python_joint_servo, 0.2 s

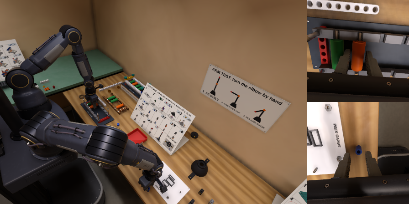R joints 61 49 18 92 -52 34 -100, 361 -513 55, 0 0 -100, -100 -3 0, 30. L joints -5 61 -18 111 -29 9 27, 401 212 38, 0 0 -100, 3 -100 0, 30. Torso joints 576. Base. Camera 84 -747 930, 53 54 -65, 76 -64 10
right.servo_j([1.062, 0.861, 0.319, 1.614, -0.905, 0.601, -1.747])
right.gripper.move(0.030)
left.servo_j([-0.080, 1.061, -0.307, 1.936, -0.514, 0.161, 0.468])
left.gripper.move(0.030)
torso.move(0.576)
base.move(0.000, 0.000, 0.000)

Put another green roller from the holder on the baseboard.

left.servo_j([-0.086, 1.038, -0.305, 1.948, -0.513, 0.172, 0.466])
left.gripper.move(0.037)
